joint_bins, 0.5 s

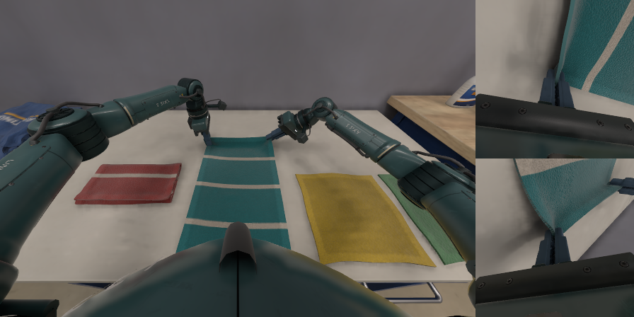R joints 63 35 -59 69 -82 63 -163, 610 -129 860, 22 68 -70, -15 73 66, 4. L joints 84 19 -88 56 -88 82 -50, 601 116 846, 0 -14 -99, -100 -6 1, 3. Torso joints 324. Base. Head 0 46. Camera 110 0 1253, 70 0 -72, 0 -100 0

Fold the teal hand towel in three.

130 126 129 120 130 132 123 59 126 131 131 129 125 115 116 58 128 128 128 128 128 128
